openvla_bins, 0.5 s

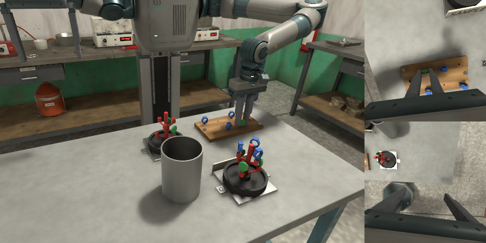R -360 -183 652, -2 86 51, -95 15 -29, 128. L 221 -2 879, -2 86 51, -92 18 -35, 24. Base. Camera 480, 2 -86 -51

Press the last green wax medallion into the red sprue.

128 128 128 128 128 128 255 103 100 98 130 97 111 3 128 128 128
